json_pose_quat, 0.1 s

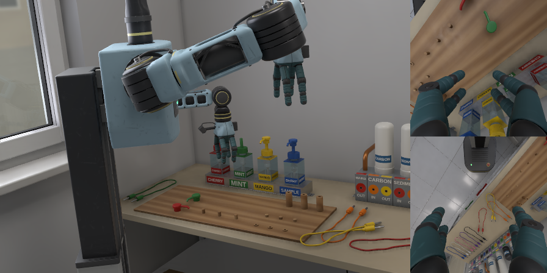R 411 -17 1257, 0 0 -100, 0 100 0, 112, tips 19 -66 131, 19 66 131, -19 66 131, -19 -66 131. L 288 478 969, 0 0 -100, -16 99 -1, 46, tips 19 31 131, 19 -31 131, -19 -31 131, -19 31 131. Base. Camera 112 -1282 1482, 6 97 -24, 99 -8 -8
{"right": {"position": [0.411, -0.017, 1.257], "rotation": [0.002, 0.000, -1.000, 0.001], "gripper": 0.112, "thumb": [0.019, -0.066, 0.131], "index": [0.019, 0.066, 0.131], "middle": [-0.019, 0.066, 0.131], "ring": [-0.019, -0.066, 0.131]}, "left": {"position": [0.288, 0.478, 0.969], "rotation": [0.002, -0.079, 0.997, -0.002], "gripper": 0.046, "thumb": [0.019, 0.031, 0.131], "index": [0.019, -0.031, 0.131], "middle": [-0.019, -0.031, 0.131], "ring": [-0.019, 0.031, 0.131]}, "base": [0.000, 0.000, 0.000]}

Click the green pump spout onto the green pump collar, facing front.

{"right": {"rotation": [0.001, 0.000, -1.000, 0.001]}, "left": {"position": [0.226, 0.486, 0.924], "rotation": [-0.003, -0.044, 0.999, -0.001], "middle": [-0.019, -0.030, 0.131], "ring": [-0.019, 0.030, 0.131]}}
